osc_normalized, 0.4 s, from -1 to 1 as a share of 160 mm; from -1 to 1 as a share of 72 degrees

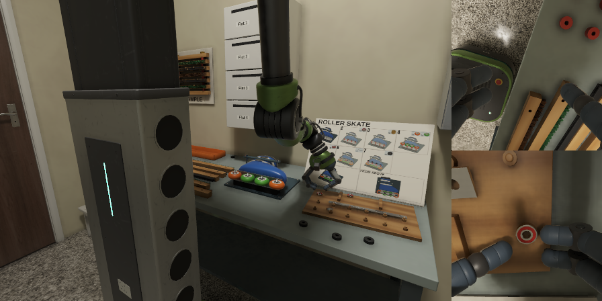R 491 -248 32, 0 0 -100, -9 100 0, 23, tips 0 -21 129, 12 20 131, -12 20 131. L 219 500 165, 0 0 -100, 97 23 0, 65, tips 0 42 146, 12 -40 147, -12 -41 146. Base. Camera -413 -450 426, 79 55 -26, 57 -82 -3

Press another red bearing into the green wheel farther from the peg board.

[0.000, 0.002, -0.094, 0.000, 0.000, 0.000, 0.63, 0.000, 0.000, 0.000, 0.000, 0.000, 0.000, 0.000, 0.000, 0.000, 0.000, 0.000, 0.000, 0.000, 0.000, 0.000, -0.04, 0.000, 0.000, 0.000, 0.000, 0.000, 0.000, 0.000, 0.000, 0.000, 0.000, 0.000, 0.000]
